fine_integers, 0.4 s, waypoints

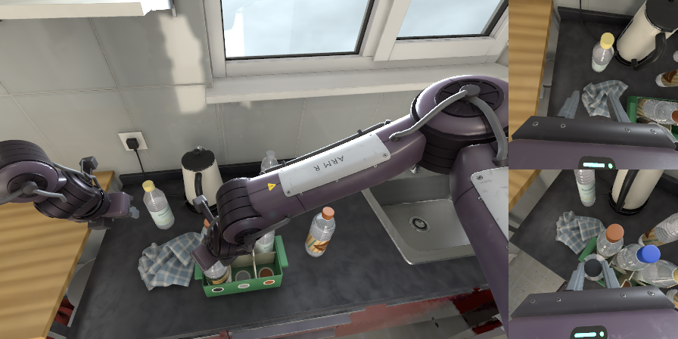R 407 108 1002, 33 33 -88, 71 -71 0, 31. L 479 341 1041, 42 6 -91, 16 -99 0, 52. Base. Head 0 44. Camera 139 3 1531, 72 0 -69, 0 -100 0
40663,10821,100178,-26624,-11057,-6586,3092,47901,34098,104087,-30268,-2445,-6759,5173,0,0,0,-3,7597

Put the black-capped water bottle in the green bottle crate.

40663,10821,100178,-26676,-11083,-6492,5192,47822,34063,104069,-30276,-2429,-6766,5173,-12,18,6,12,7596
